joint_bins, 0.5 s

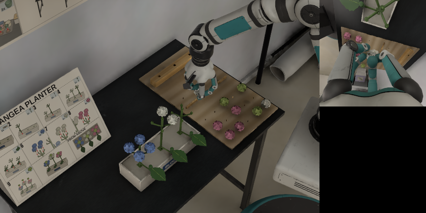R joints 0 18 116 -1 46 54, 524 -4 205, 0 -1 -100, 59 -81 0, 34, tips 0 -24 147, -11 5 125, 16 23 147, 12 -18 99, -24 -9 147. Torso joints 672. Base. Camera 37 1121 1545, 32 -56 -76, -87 -49 0

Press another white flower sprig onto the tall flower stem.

87 134 89 128 162 195 49 128 128 128 128 128 128 128 128 128 128 128 128 128 128 128 128 128 128 128
